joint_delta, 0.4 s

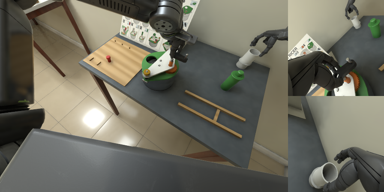R joints 94 45 -103 36 116 -52 -27, 688 -451 110, 0 0 -100, 98 20 0, 63, tips 13 2 104, 20 77 106, 5 77 105, -9 33 55, -18 33 50. L joints 121 19 -112 108 80 -53 69, 496 -42 184, 0 0 -100, -89 45 0, 19, tips 13 -24 104, 21 -55 105, 5 -56 105, -8 -35 47, -18 -35 42. Torso joints 683. Base. Head 10 60. Camera 121 10 486, 49 9 -87, 17 -98 0

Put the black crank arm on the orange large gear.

R500500500500500500499501t500500500i501500500r500500500l500500500 L493500496503488505508485t501491498i499506499m500504498r500500500l500500500 B500500500
